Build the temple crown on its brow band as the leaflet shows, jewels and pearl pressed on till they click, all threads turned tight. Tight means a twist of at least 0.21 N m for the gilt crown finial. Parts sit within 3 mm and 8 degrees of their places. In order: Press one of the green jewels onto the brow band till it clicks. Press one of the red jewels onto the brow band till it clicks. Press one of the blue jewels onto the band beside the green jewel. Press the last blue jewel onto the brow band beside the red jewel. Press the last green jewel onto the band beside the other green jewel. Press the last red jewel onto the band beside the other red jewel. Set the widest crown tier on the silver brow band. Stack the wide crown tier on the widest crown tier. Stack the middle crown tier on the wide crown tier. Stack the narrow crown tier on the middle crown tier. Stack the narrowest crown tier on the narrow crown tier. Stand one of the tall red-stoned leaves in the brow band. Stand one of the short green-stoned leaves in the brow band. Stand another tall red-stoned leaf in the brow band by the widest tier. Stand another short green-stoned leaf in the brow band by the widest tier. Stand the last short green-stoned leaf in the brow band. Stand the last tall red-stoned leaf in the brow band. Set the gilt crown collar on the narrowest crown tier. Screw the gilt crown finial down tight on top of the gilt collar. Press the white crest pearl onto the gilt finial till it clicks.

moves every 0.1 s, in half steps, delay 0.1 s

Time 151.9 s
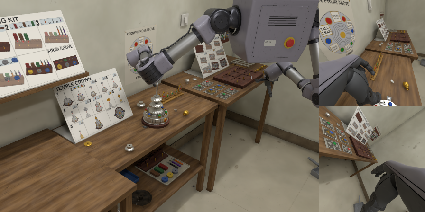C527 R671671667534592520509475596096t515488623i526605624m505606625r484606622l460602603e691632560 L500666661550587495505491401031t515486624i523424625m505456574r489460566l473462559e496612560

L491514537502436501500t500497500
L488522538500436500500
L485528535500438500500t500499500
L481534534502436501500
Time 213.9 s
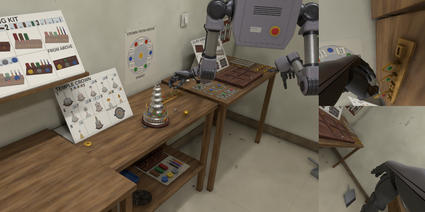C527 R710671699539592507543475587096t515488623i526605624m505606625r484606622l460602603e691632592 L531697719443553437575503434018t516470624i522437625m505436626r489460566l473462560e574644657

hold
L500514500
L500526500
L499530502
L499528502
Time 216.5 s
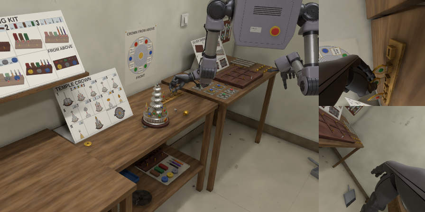C527 R710671699539592507543475587096t515488623i526605624m505606625r484606622l460602603e691632592 L531701719443553437575503434000t515462624i521446625m505448625r489460563l473462557e575644660

L451414465498500499500m500505498r500500497l500500498
L431426444496500499500r500499497l500500498
L421442426496500499500
L422456413r500499497l500499498
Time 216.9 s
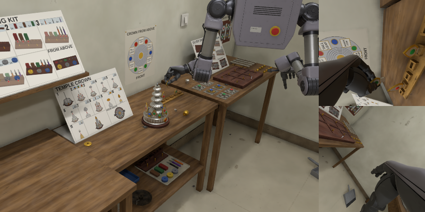C527 R710671699539592507543475587096t515488623i526605624m505606625r484606622l460602603e691632592 L520684710443553437575501434000t515462624i521446625m505448625r488459559l473462554e565644647

L426466406498500499500
L433474400
L437482395498500499500r500499499l500499498
L445488390
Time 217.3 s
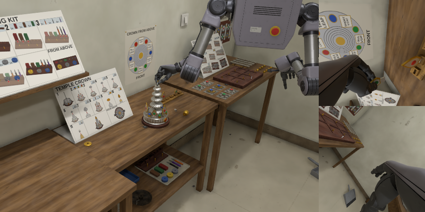C527 R710671699539592507543476587096t515488623i526605624m505606625r484606622l460602603e691632592 L504678690444553437575500434000t515462624i521446625m505448625r488459557l473461552e546636628

L453496386498498499500
L461506383498498499500
L469520384497500497500
L481534392
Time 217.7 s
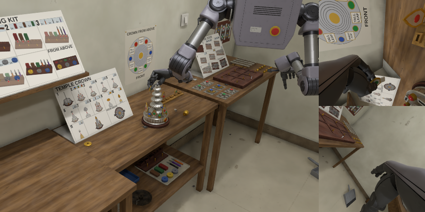C527 R709671699539592507543476587096t515488623i526605624m505606625r484606622l460602603e691632592 L495678666444553436575499434000t515462624i521446625m505448625r488458556l472461551e531619609

L489546410
L498554444498500499500
L501546475
L502524494
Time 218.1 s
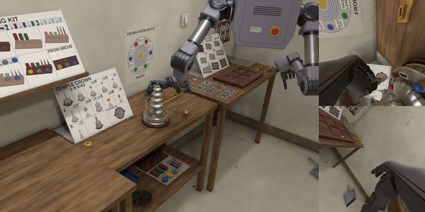C527 R710671699539592507543475587096t515488623i526605624m505606625r484606622l460602603e691632592 L493688650445553435575497434000t515462624i521446625m505448625r488458556l472461551e532612599

L501506498
hold
hold
L500500500498502499500
L500502500496508499500
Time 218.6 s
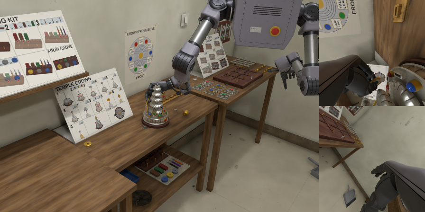C527 R710671699539592507543475587096t515488623i526605624m505606625r484606622l460602603e691632592 L493689649445553436575497434000t515462624i521446625m505448625r488458556l472461551e534613599

L500504500494512498500
L501504498493514495500
L501504498495510496500
L498504499
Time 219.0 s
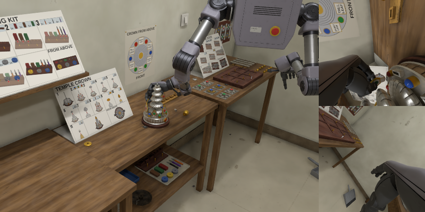C527 R710671699539592507543475587096t515488623i526605624m505606625r484606622l460602603e691632592 L493690649441552438570493429000t515462624i521446625m505448625r488458556l472461551e534612598

L500506500
L500508500500500500500
L500510500
L500510500
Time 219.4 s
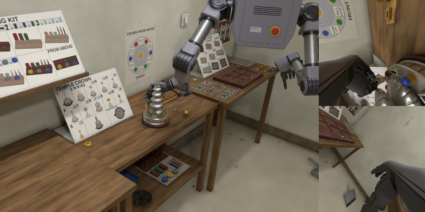C527 R710671699539592507543475587096t515488623i526605624m505606625r484606622l460602603e691632592 L493691649440551438568492427000t515462624i521446625m505448625r488458556l472461551e534612598

L500510500
L501510498
L501510498
L503510499
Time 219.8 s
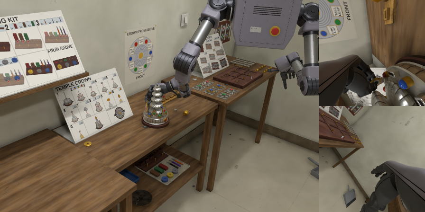C527 R709671699539592507543475587096t515488623i526605624m505606625r484606622l460602603e691632592 L493693649440551438568492427000t515462624i521447625m505448626r488458556l472461551e535614598

L501498498
hold
hold
hold
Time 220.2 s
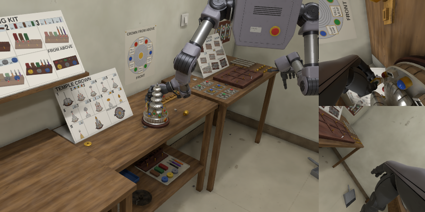C527 R709671699539592507543475587096t515488623i526605624m505606625r484606622l460602603e691632592 L493693649440551438568492427000t515462624i521446625m505448626r488458556l472461551e536614598

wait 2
L501502498
L501504498
L501506498
L501506498
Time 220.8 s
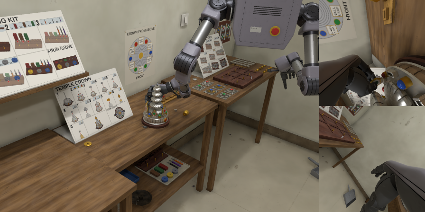C527 R709671699539592507543475587096t515488623i526605624m505606625r484606622l460602603e691632592 L493694649440551438568492427000t515462624i521446625m505448626r488458556l472461551e536614598

hold
hold
hold
Lt500496499i500502499m500503499
Lt500501500i500501500m500501500
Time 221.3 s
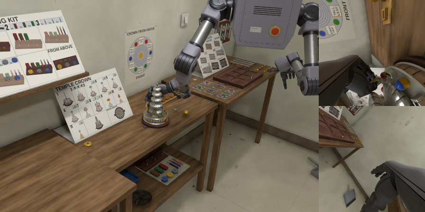C527 R709671699539592507543475587096t515488623i526605624m505606625r484606622l460602603e691632592 L493694649440551438568491427000t515462624i521446625m505448626r488458556l472461551e536615599

Li500499500m500499500
Lt500501500
Lt500501500i500499500m500499500
Lt500502500i500499500m500499500
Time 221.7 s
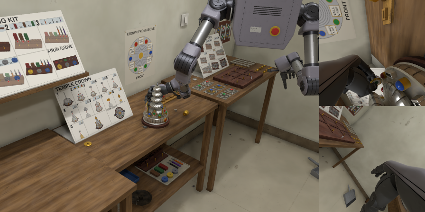C527 R709671699539592507543475587096t515488623i526605624m505606625r484606622l460602603e691632592 L493694649440551438568491427002t515462624i521445625m505446626r488458556l472461551e536615599

Lt500507500i501495500m500495499
Lt500513501i501491500m500487499r500501505l500501504
Lt500519500i501488500m500486499l500502506
Lt500524500i501488500m500487500r500501505l500501507
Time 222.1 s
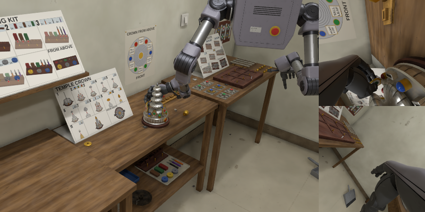C527 R709671700539592507543475587096t515488623i526605624m505606625r484606622l460602603e691632592 L493694650440551438568492427012t516465623i522438625m505438625r488459558l473461553e536615599

Lt499528499i501489500m500491500r500501505
Lt497529500r500501505l500500503
Lt495530500
Lt493530500
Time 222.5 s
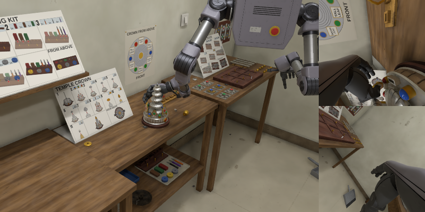C527 R709671700539592507543475587096t515488623i526605624m505606625r484606622l460602603e691632592 L492694653440552439568492427032t521474622i523426625m505426625r489460565l473462559e536615600

Lt491528499
L500500472t490526498
L506496479t488525498
L520490492t487523498
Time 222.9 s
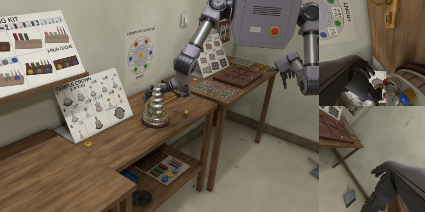C527 R709671700539592507543475587096t515488623i526605624m505606625r484606622l460602603e691632592 L493694653441552438569493428039t522480623i523425625m505426625r489460566l473462559e536616600

L541482511499512491500t487520498
L558472533507526477500t487514498
L568464553513534466500t490503498
L575460567515534465500t493496499
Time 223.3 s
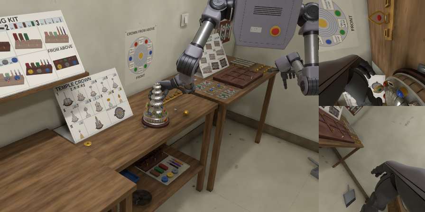C527 R710671699539592507543475587096t515488623i526605624m505606625r484606622l460602603e691632592 L502690658441559446561489421056t512497622i523425625m505426625r489460566l473462559e539616598

L582460571515532467500t501490501
L583462570513528471500t507487502
L584460572512526473500t507489502
L583460574512524473500
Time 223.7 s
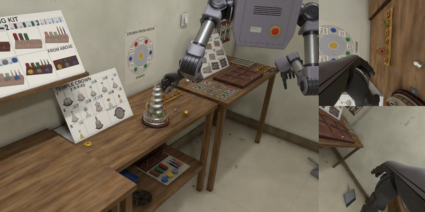C527 R709671699539592507543475587096t515488623i526605624m505606625r484606622l460602603e691632592 L519683674446576464539486409045t512486623i523425625m505426625r489460566l473462559e542613594

L580460571512522474500t502496501
L580460571511522476500
L580460571511522476500
L582460573512522474500
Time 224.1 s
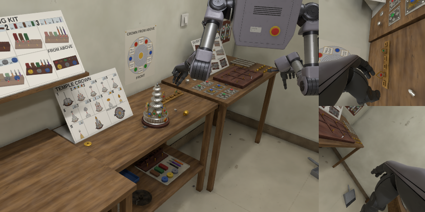C527 R709671699539592507543475587096t515488623i526605624m505606625r484606622l460602603e691632592 L537675689456587479521487403040t515481624i523425625m505426625r489460566l473462559e554620595

L578462570510522474500
L578464570510524474500
L578470570513526471500
L575476569515530465500
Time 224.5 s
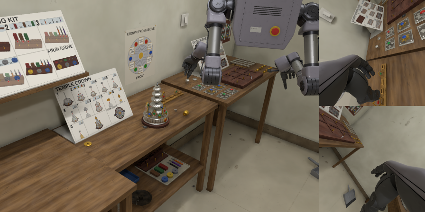C527 R710671699539592507543475587096t515488623i526605624m505606625r484606622l460602603e691632592 L554668705471595492503493400040t515481624i523425625m505426625r489460566l473462559e570630604

L561492555514528467500
L542514541513526471500
L524524522508518479500
L508516507504508489500
